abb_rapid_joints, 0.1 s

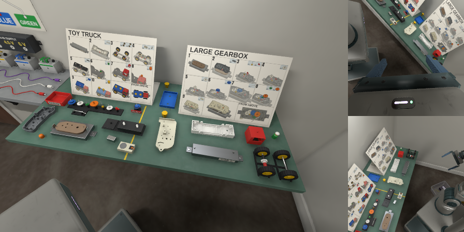R joints -32 -16 -94 127 29 73 17, 279 -202 286, 46 57 -68, 88 -16 46, 110. Torso joints 501. Camera 266 -129 550, 51 42 -75, 67 -74 5
MoveAbsJ [-32.4,-15.7,-94.2,126.6,29.0,73.3,17.1], vmax, fine, tool0;
g_MoveTo 110.0;
Set_torso [500.8];

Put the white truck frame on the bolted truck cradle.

MoveAbsJ [-33.4,-8.2,-87.1,123.2,20.8,69.0,7.8], vmax, fine, tool0;
